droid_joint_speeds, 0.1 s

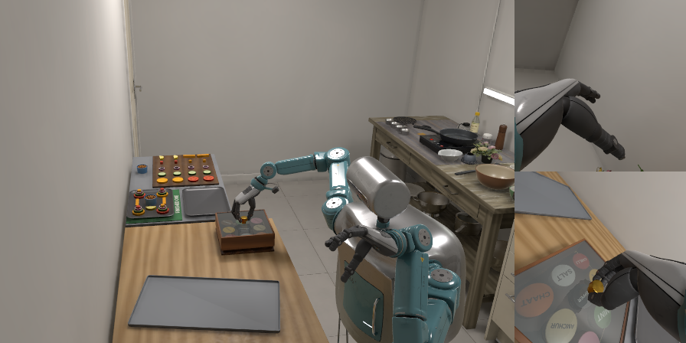R joints 77 132 -80 105 121 -43 -28, 272 -630 103, 0 1 -100, 99 -13 0, 19, tips 15 30 124, 24 65 126, 6 63 125. L joints 94 36 -15 144 23 -115 38, 455 259 468, 88 9 -46, -45 -8 -89, 96, tips 15 12 123, 21 -106 124, 4 -106 125. Torso joints 217. Base. Camera 1036 1012 1059, -41 -83 -38, -90 44 3

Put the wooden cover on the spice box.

[0.03, -0.02, -0.12, 0.01, -0.03, 0.09, -0.03, 0.95, 0.000, 0.000, 0.000, 0.000, 0.000, 0.000, 0.000, 0.000, 0.000, 0.00, 0.00, 0.01, 0.00, 0.01, 0.00, 0.00, 0.00, 0.000, 0.000, 0.000, 0.000, 0.000, 0.000, 0.000, 0.000, 0.000, 0.000, 0.000, 0.000, 0.00]
